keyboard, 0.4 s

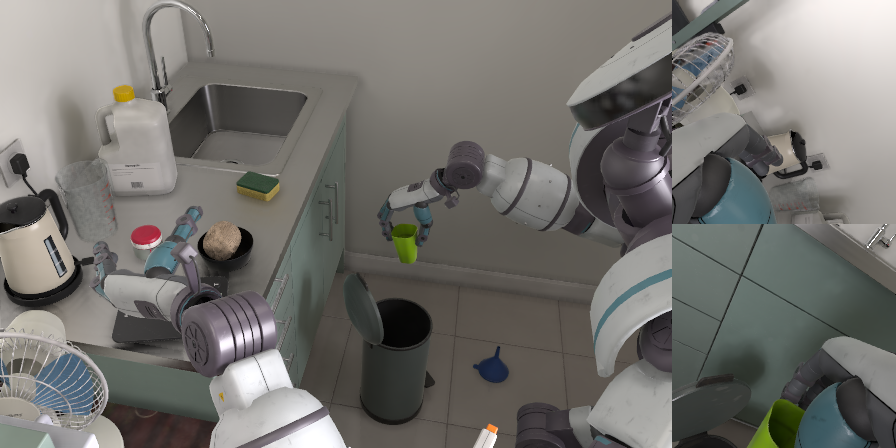R 167 981 1213, -1 100 0, -93 -1 37, 51, tips 22 20 153, 30 92 154, 5 92 154. L -263 560 692, -13 0 99, 91 -39 13, 119, tips 21 13 152, 30 -130 154, 6 -130 154. Camera 1599, 0 61 79, 100 0 0

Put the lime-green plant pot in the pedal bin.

R> d6 f96 s13 k3 q2 l7 x15
